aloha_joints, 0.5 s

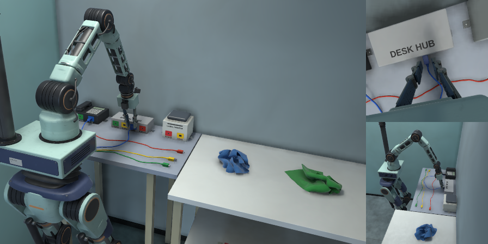R joints 3 44 0 106 2 15 -5, 582 -27 62, 26 0 -97, 0 -100 0, 30. Torso joints 406. Base. Camera -880 -702 783, 89 24 -40, 28 -96 7
[0.056, 0.762, 0.002, 1.853, 0.037, 0.261, -0.094, 0.22, 0.406, 0.000, 0.000, 0.000]

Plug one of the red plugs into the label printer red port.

[-0.011, 0.622, -0.188, 1.972, 0.128, 0.296, 0.143, 0.22, 0.406, 0.000, 0.000, 0.000]
